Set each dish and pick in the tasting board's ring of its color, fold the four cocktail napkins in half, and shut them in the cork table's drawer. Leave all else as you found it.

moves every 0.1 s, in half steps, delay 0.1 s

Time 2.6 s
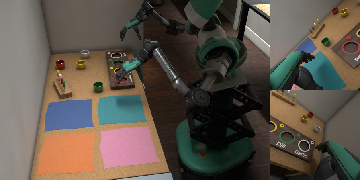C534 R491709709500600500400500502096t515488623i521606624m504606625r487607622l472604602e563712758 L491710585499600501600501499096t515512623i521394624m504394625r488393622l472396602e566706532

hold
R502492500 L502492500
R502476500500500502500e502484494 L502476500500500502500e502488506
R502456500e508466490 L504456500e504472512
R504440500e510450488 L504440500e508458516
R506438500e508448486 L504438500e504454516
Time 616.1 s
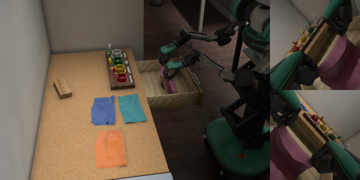C534 R541740679476597497411476461000t515544623i523549625m504548626r488547622l472549609e645720732 L546740636475597497592522468000t515457622i521445625m504447625r488451621l473449609e628698557

R474526497500500498500 L472526496e490496513
R472524494501500496500 L472526496502500498500
R472524496 L472524496500500498500
R474524497500500498500 L476524497500500498500
R480522497500500498500 L478520497500500498500
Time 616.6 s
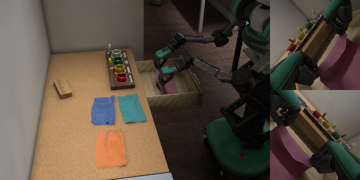C534 R534747678478598497410479461000t515544623i523549625m504548626r488547622l472549609e640720728 L539746635478597497592520467000t515457622i521445625m504447625r488451621l473449609e626698561

R482516498 L484518498
R488512498 L488510498
R492506499500500500500 L492506499
hold
L500500500
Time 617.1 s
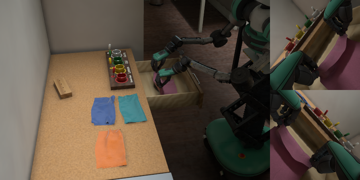C534 R531750677479598497410480461000t515544623i523549625m504548626r488547622l472549609e637720726 L536750635479598497593519468000t515457622i521445625m504447625r488451621l473449609e625698563

hold
L500500500500500498500
hold
L500498500
hold
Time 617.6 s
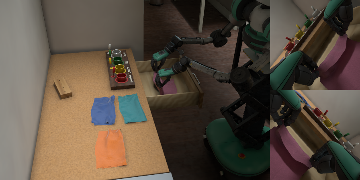C534 R531750677479598497410480461000t515544623i523549625m504548626r488547622l472549609e637719726 L536750635479598497593519468000t515457622i521445625m504447625r488451621l473449609e624698564

R502500500
R506500501500500498500 L504500499500498500500
R510500501501500496500 L510500499500498498500
R516502502501500494500 L516500500503496494500
R522502503501500494500 L518500498503496492500
R524502505501500494500 L520502499501496492500
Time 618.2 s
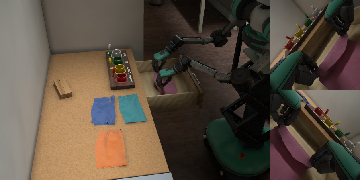C534 R534751677482598498410483461000t515544623i523549625m504548626r488547622l472549609e638720727 L539750635482598498594516470000t515457622i521445625m504447625r488451621l473449609e625699563

R524502505501500494500 L522502499501496494500
R524506503501500492500 L522504499501496494500
R524506503501500492500 L522506499501496492500
R524506503501500492500 L520506499501496492500
R524506503501500492500 L518506500501496492500
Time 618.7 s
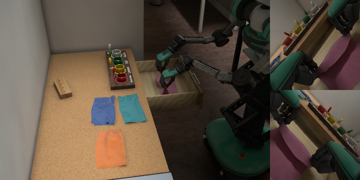C534 R539752678488599498409488461000t515544623i523549625m504548626r488547622l472549609e640720728 L544751635488599498596511473000t515457622i521445625m504447625r488451621l473449609e627700561

R524508503501500492500 L518506500501498492500
R522508503501500492500 L518508500501498492500
R522510503501500492500 L518510498501498492500e501498494
R522510503501500490500 L518510498501496490500
R520510503501500490500 L516510498501498490500
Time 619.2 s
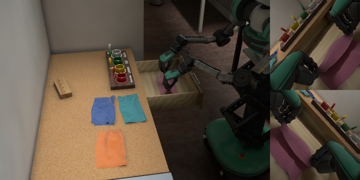C534 R545754679494600499408495461000t515544623i523549625m504548626r488547622l472549609e643720730 L549754634495600499597505475000t515457622i521445625m504447625r488451621l473449609e628700561

R518510502501500492500 L516510500501498492500
R520512503501500494500 L518514500501498494500
R520514503501500494500 L518514502501498494500
R520514503501500492500 L518516502501498494500
R518514502501500492500 L516514502501498494500
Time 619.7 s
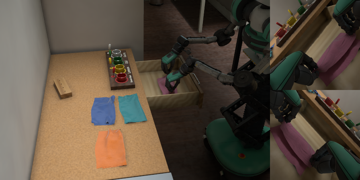C534 R550757680501600500408501461000t515544623i523549625m504548626r488547622l472549609e645720731 L553757635501600500597499477000t515457622i521445625m504447625r488451621l473449609e628701560

R514512502501500494500 L512512500501498494500
R510508501501500496500 L508508499
R506504501 L506506501501500496500
R504502501
hold
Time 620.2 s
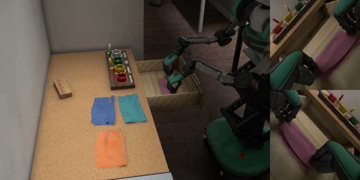C534 R553759680505600500408505461000t515544623i523549625m504548626r488547622l472549609e646720731 L556759635505600501597495478000t515457622i521445625m504447625r488451621l473449609e629702560

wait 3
R500502500 L500502500500500502500
R502506500 L502506498
R502512500500500502500 L502512498500500502500
R502516500499500504500 L502516500499500504500
R502520500499500506500 L502520500499500506500
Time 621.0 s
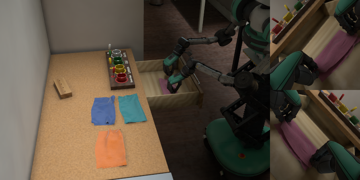C534 R553761680504600500408504461000t515544623i523549625m504548626r488547622l472549609e647720731 L556761635504600501598496478000t515457622i521445625m504447625r488451621l473449609e630703560

R504520501 L502520500
R504516501499500504500 L500518498499500504500
R502512500499500504500 L500514500
R500508500 L500510498499500504500
R500506500
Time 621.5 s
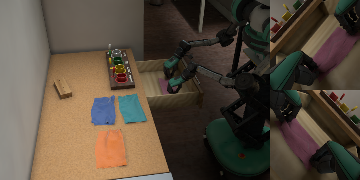C534 R554765681501600500408501461000t515544623i523549625m504548626r488547622l472549609e649721731 L556765635501600500598499478000t515457622i521445625m504447625r488451621l473449609e631705561

L500502500
Rt503517493
L500500500
hold
hold
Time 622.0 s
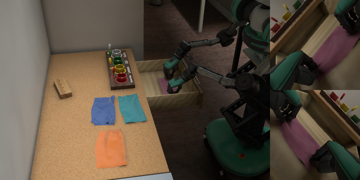C534 R554766680500600500408500461000t514546623i523549625m505546625r488547622l472549609e650721731 L556766635500600500598500478000t515457622i521445625m504447625r488451621l473449609e632705561

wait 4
R500500500 L500500500
R500502500 L500502500
hold
R500502500 L500502500
R500502500 L500502500
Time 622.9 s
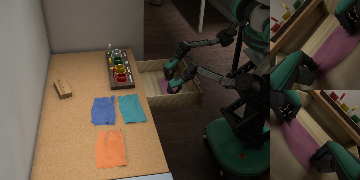C534 R554766680500600500408500461000t515546623i523550625m505546625r488547622l472549609e650721731 L556766634500600500598500478000t515457622i521445625m504447625r488451621l473449609e632705561

L500504500
hold
R500502500
hold
hold
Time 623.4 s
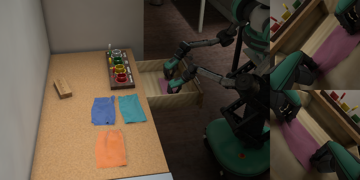C534 R554767680500600500408500461000t515546623i523550625m505546625r488547622l472549609e650721731 L556767634500600500598501478000t515457622i521445625m504447625r488451621l473449609e632705561

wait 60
L500504500
L500506500
L502508500
hold
L502504498
R500500500
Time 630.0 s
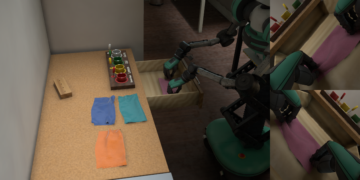C534 R554767680500600500408500461000t515546623i523550625m505546625r488547622l472549609e650721731 L556767635499600500598501478000t515457622i521445625m504447625r488451621l473449609e632705562

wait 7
Lt502488495i500510496m500503498r499499500l500499500
L498504500t501500499i500501499m500494500r499491501l499493501
Lt500516502i500487500m500487500r500484501l499480501
L498502500t500524502i500481500m500483501r500480500l500477500
L498500500t500524502i500479500m500486501r501486500l500485500
L496500499t500513501i500483500m500487501r500491499l501492499
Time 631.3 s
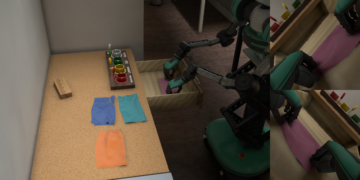C534 R554767680500600500408500461000t515546623i523550625m505546625r488547622l472549609e650721731 L555768635499600500598501478017t515469624i521437625m504436624r487437622l471432610e632705562

Li500488500m500490501r500493500l501495499
L496502499
Li500501500m500494500
Rt501504498i497496498m500502499r500504500l500504500 L496502499i500506500
Rt500499500i498499499m499504500 Lm501497501
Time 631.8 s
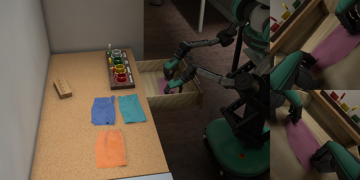C534 R554767680500600500408500461000t515546623i523550625m505546625r488547622l472549609e650721731 L555768635499600500598501478046t515482624i521419625m504424625r487425622l473422609e631705562

Rt500501499i498495498m499499500r500499500l500499500 L496500501i500505500
Rt502509497i498489496m500495499 L498502502m500500501
Rt503517493i498485494m501493497l500497500 L498502502m500500501
Rm501494497
Lm500500501
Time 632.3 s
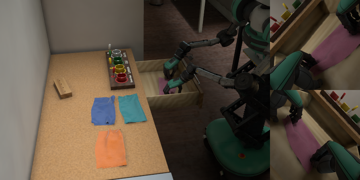C534 R554767680500600500408500461000t514546623i523551626m504546625r488547622l472549609e650721731 L554768635499600500598501478043t515482624i521425625m504423625r487425622l473422609e631705563

Ri495488495 L500502500
hold
Li500499501m500500501
Rt503512495i497489495m501495498
Rt503515493i497487494m501494497 Lm499500501
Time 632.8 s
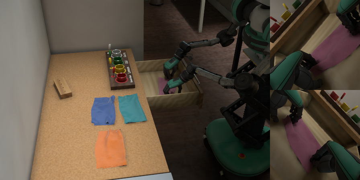C534 R554767680500600500408500461000t514547622i522550626m504547625r488547622l472549609e650721731 L554767635499600500598501478043t515482624i521425625m504424625r487425622l473422609e631705563

hold
Li500500499m499500500
hold
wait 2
Rt502502499i502495498m500502499r500504500l500503500
Rt502499500i502497499m500503500l500504500 Lm500500501
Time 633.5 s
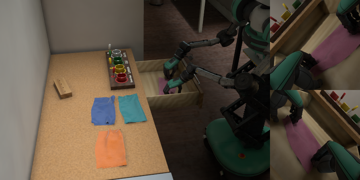C534 R554767680500600500408500461000t513547623i519552626m504547625r488547622l472549609e650721731 L554768635499600500598501478042t515482625i521425625m503424625r487425622l473422609e631705563

Ri501494498m500499500r500499500l500502500 Lm501501500
Rt502505498i499490497m500496499l500498500
Rt502513495i498486495m500494498r500497500
Rt503516494i498485494m501494497
hold
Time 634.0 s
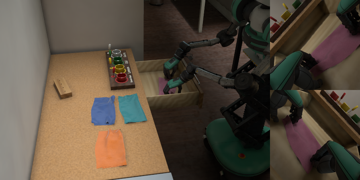C534 R554767680500600500408500461000t514547623i522550626m503547625r488547622l473549609e650721731 L554768635499600500598501478042t515482625i521425625m504425625r487425622l473422609e631705563

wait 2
Rt501494501i499501500m500504500r500504500l500504500
Rt500494501 Lm499500501
Rt501500499i499494498m500498499r500499500l500501500
Rt501509497i498488496m500495499l500497500
Rt502510497r500498500l499498500
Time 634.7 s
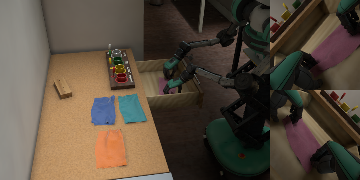C534 R554767680500600500408500461000t514546622i522552626m504549625r488550622l473552609e650721731 L554768635499600500598501478042t515482625i521425625m504425625r487425622l473422609e631705563

R500498500t501500500i499498499m500505500r499507501l498506501 L500502500
R500496500t501484501i500512500m500518501r499519501l498518501 Lm500499500
R500496500t501478501i500520500m499525502r499523500l500520500 L500500500
R500496500t500476502i500518500m500517501r501515499 L500496500
Rt500486501i499513500m501511499r501509499l501507499 L500494500
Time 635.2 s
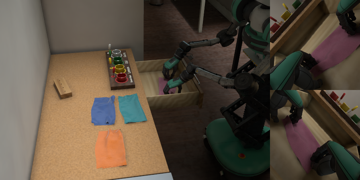C534 R554766680500600500408500461019t515531624i522564626m503566627r487566622l471567610e650721731 L554767635499600500598501478042t515482625i521425625m504425625r487425622l473422609e631705563

Ri499505499m501504498r501504500l501506499 L498490500
Rr500503500 L498488500
L498486500
L500488500
R500498500 L500486500
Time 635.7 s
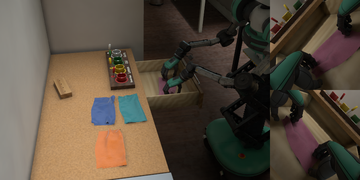C534 R554766680500600500408500461036t515521624i521572625m504572625r487572622l473575609e650721731 L553765635499600500598501478042t515482625i521425625m504424625r487425622l473422609e630705562

R500494500 L498484500
R500488500 L498480500
R498478500 L498478500
R496470499 L498478500500498500500
R492466499500500502500 L498476498500496502500
